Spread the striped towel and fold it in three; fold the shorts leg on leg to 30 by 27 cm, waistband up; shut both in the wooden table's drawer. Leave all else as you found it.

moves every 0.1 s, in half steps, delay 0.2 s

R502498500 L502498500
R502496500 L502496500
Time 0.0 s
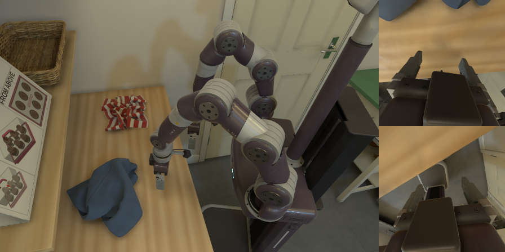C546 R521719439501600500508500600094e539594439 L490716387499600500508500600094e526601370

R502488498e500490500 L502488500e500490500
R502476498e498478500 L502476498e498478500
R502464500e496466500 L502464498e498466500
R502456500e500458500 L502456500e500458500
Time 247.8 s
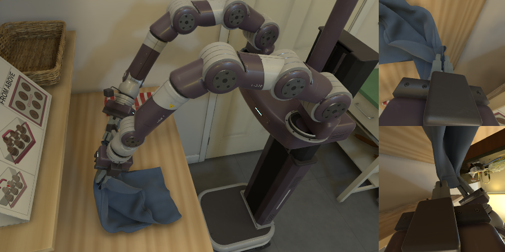C546 R443671389470555422593500463004e503583449 L444675355450587492416450478009e524576368

R476534496 L474530492498500506500
R482524496500504502500 L482522494
R488516498500504502500 L488514498500500504500
R494506500 L494504500500500504500
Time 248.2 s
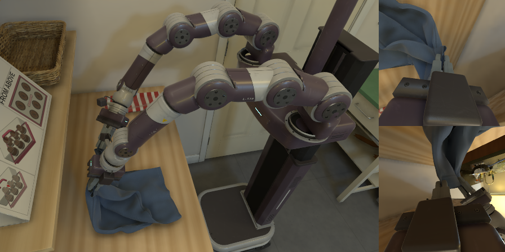C546 R437679388468555423592499461004e500595448 L437682354448585491418447478009e521588367

hold
hold
hold
hold
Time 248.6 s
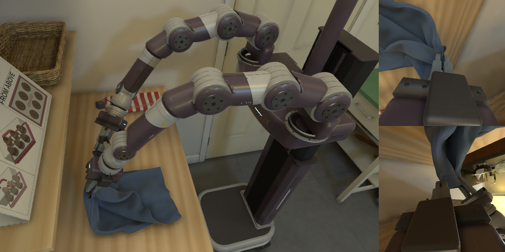C546 R435681387467554423592500460004e500598447 L436684354447584491419446478009e521591367

hold
L502496500
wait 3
R502498502 L500498500500500504500
R500500500 L498498500500500506500
R496504500498500500500 L494500498498500510500
R494506498 L490502498498500514500
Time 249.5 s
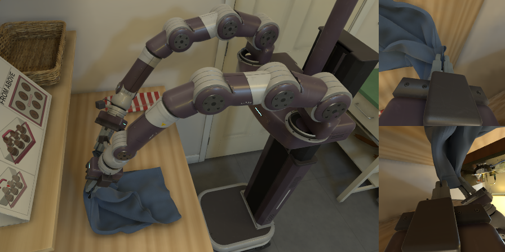C546 R435681387467554423592500460004e500598447 L435684353446584491419445478009e521592367

R494506500498500502500 L492502500498500514500
R496504500 L494500496498500512500
R498504500498500502500 L494500494498498510500
R496504500 L492500498498500512500
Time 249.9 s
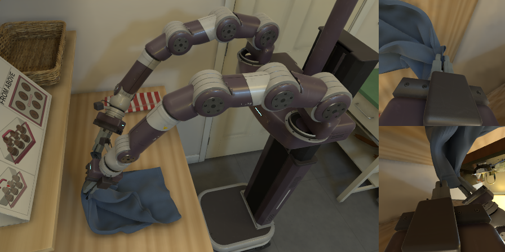C546 R434683387467553422592500461004e499602447 L433685353439579491424439479009e521593367

R492506500496500502500 L490502500498502516500
R490508498 L486502498498502520500
R490510498496502502500 L486502498498500520500
R490508498496502502500 L486502498498500520500e490518498
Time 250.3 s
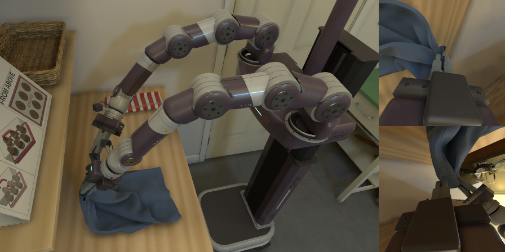C546 R432684386467552421592500461004e499605448 L431686352433573489429432480009e521596367

R494506498 L490502498498500518500e486516496
R494504498498500502500 L492502498498500516500e492516498
R498504500 L494500498498500512500
R498502502
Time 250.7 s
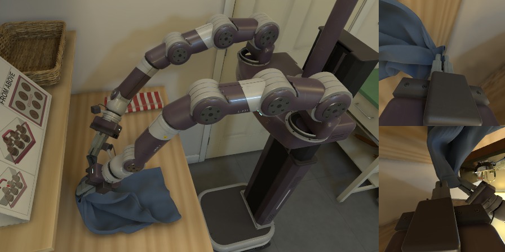C546 R429686386466549420592500461004e499611448 L428687352423563488439423481009e520599366

L500496500500500504500
hold
R504496500
hold
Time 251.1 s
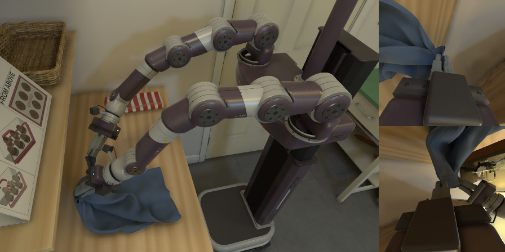C546 R428687386466549420592500461004e499614448 L426687351420559488443420481009e519601366

hold
R504496502
Re498502500 Le500506500
Re496500500 Le502506500
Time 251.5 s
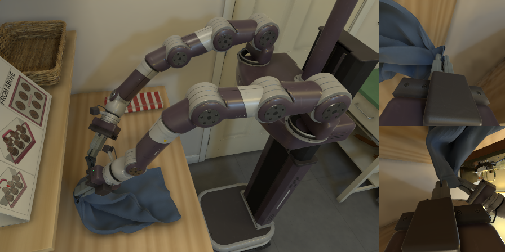C546 R428687385466549420592500461004e499614448 L426687351420559488444420481009e519601366

Re496502498 L502496500e502506500
Re496502500 Le502504500
L502494500
R504496502500500500500e498504500 Le500506500
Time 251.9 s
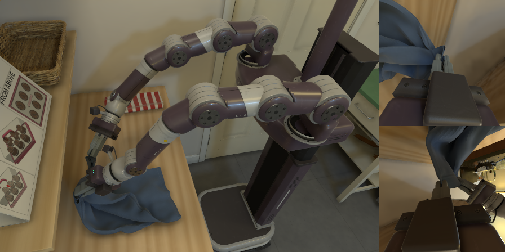C546 R428687385466549420592500461004e499613448 L426687351420559488444420481009e520602366

Re498504500 Le500506500
hold
hold
hold
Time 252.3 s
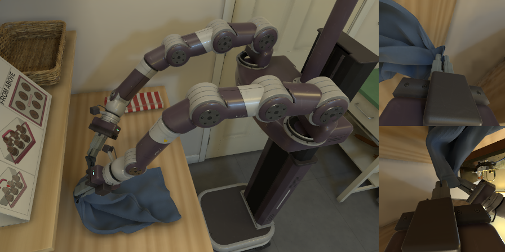C546 R428687386466549419592500461004e498613448 L426687351420559488444420481009e520602366

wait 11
R504496502
R506496502 L506498502 B501500500
R508498502 L508498502 B502500500
R510498502 L508496502 B503500500
R512498504 L510498502 B505500500
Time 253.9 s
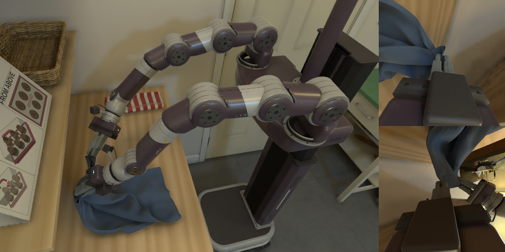C546 R429687386466549419592500461004e498612448 L427687351420559488444419481009e520602366

R514498504 L514498504 B506500500
R516498506 L516498504 B507500500
R520498506 L518496506 B508500500
R522496506 L522496506 B510500500
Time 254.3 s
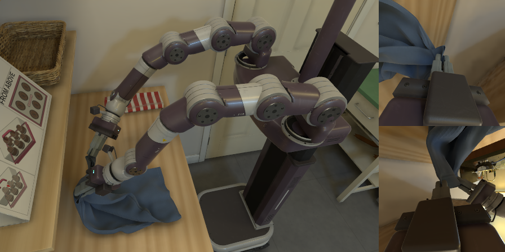C546 R429687385466549419592500461004e497610448 L426687351420559488444419481009e518600366

R524498506 L522498506 B511500500
R524498506 L524498506 B512500500
R526500508 L526498508 B512500500
R528498508 L528496508 B513500500
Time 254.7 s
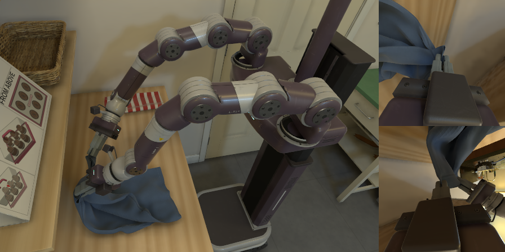C546 R429687386466549419592500461004e493607447 L426687351420559488444419481009e514597365

R530498510 L530498508 B514500500
R532498508 L530498508 B515500500
R532498508 L530498508 B516500500
R532498508 L532498508 B516500500
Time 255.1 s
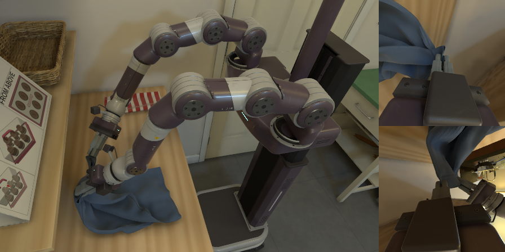C546 R429687386466548419592500461004e489603445 L427687351420559488444419481009e510594364

R534500510 L532498508 B516500500
R536500510 L534498510 B517500500
R536498510 L536496510 B517500500
R534498510 L536498510 B518500500
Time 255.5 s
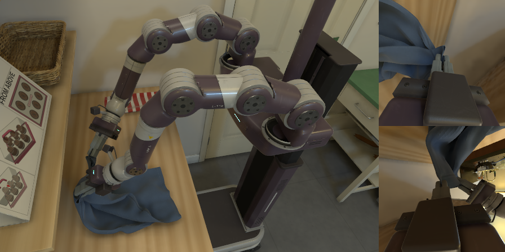C546 R429687386466548420592500461004e483599444 L426687351420559488444420481009e504591363

R534498510 L534498510 B518500500
R534498510 L534498508 B518500499
R536498510 L534498508 B517500499
R536500510 L536498510 B517500500
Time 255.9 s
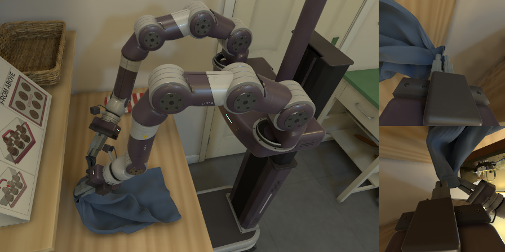C546 R428687386466549420592500461004e477596442 L426687351420559488444419481009e498588362

R534498510 L534496510 B517500500
R534498508 L534498510 B517500500
R532498508 L532498510 B516500500
R530498508 L530498508 B515500500
